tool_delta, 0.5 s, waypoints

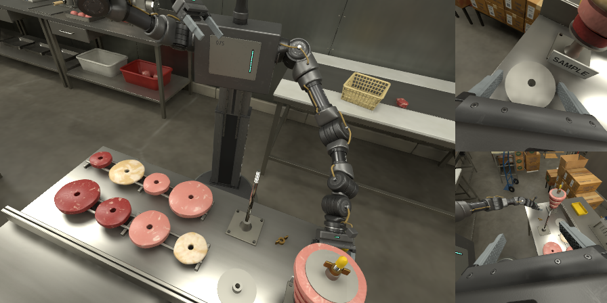R -34 251 830, 66 57 -49, -46 -20 -86, 110. L 418 817 371, -8 64 -76, -99 0 10, 110. Base. Camera 841, 6 66 75, 100 -9 0

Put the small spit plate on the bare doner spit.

R500500500 L500500500500500500475
